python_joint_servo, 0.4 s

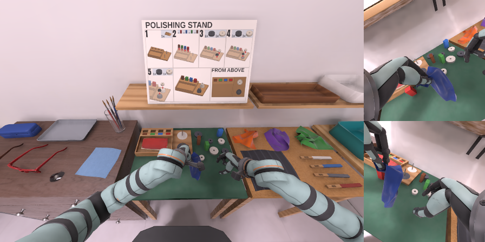R joints 13 54 -27 137 53 -76 88, 381 -165 136, 0 43 -90, 100 1 0, 24, tips 13 14 105, 13 64 105, 5 37 62. L joints 37 13 -47 123 48 -121 114, 395 -37 167, 0 -34 -94, -100 -3 1, 0, tips 13 -36 105, 13 -48 105, 5 -38 53. Torso joints 251. Base. Head 0 37. Camera 140 -2 641, 72 0 -69, 0 -100 0
right.servo_j([0.219, 0.942, -0.469, 2.388, 0.921, -1.328, 1.536])
right.gripper.move(0.024)
right.move_thumb(0.013, 0.014, 0.105)
right.move_index(0.013, 0.064, 0.105)
right.move_middle(0.005, 0.037, 0.062)
left.servo_j([0.640, 0.230, -0.814, 2.151, 0.836, -2.114, 1.990])
left.gripper.move(0.000)
left.move_thumb(0.013, -0.036, 0.105)
left.move_index(0.013, -0.048, 0.105)
left.move_middle(0.005, -0.038, 0.053)
torso.move(0.251)
base.move(0.000, 0.000, 0.000)
head.move(-0.002, 0.650)

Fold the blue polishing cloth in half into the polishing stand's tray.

right.servo_j([0.197, 0.936, -0.479, 2.370, 0.890, -1.299, 1.510])
right.move_thumb(0.013, 0.014, 0.104)
left.servo_j([0.618, 0.299, -0.889, 2.124, 0.748, -1.954, 1.956])
left.move_thumb(0.014, -0.052, 0.100)
left.move_index(0.015, -0.035, 0.100)
left.move_middle(0.005, -0.038, 0.052)
